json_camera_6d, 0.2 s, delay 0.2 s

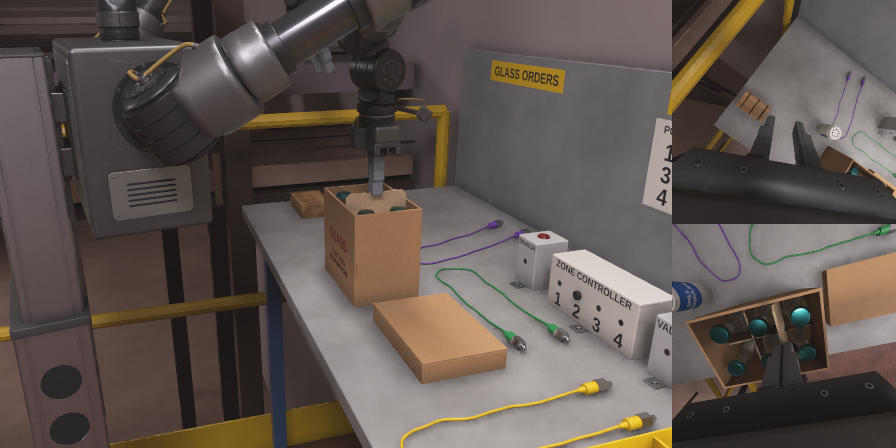R 72 -65 1101, 1 94 33, 30 31 -90, 2. L -28 -363 1407, 33 76 56, 66 24 -71, 26. Base. Camera 504, 0 -94 -33
{"right": {"position": [0.072, -0.065, 1.101], "rotation": [0.955, -0.104, 0.278, 0.297, 0.311, -0.903], "gripper": 0.002}, "left": {"position": [-0.028, -0.363, 1.407], "rotation": [0.682, -0.599, 0.420, 0.655, 0.245, -0.714], "gripper": 0.026}, "base": [0.000, 0.000, 0.000]}

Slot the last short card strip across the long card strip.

{"right": {"position": [0.073, -0.018, 1.117], "rotation": [0.955, -0.105, 0.279, 0.298, 0.313, -0.902], "gripper": 0.000}, "left": {"position": [-0.028, -0.363, 1.407], "rotation": [0.682, -0.599, 0.420, 0.655, 0.245, -0.714], "gripper": 0.026}, "base": [0.000, 0.000, 0.000]}
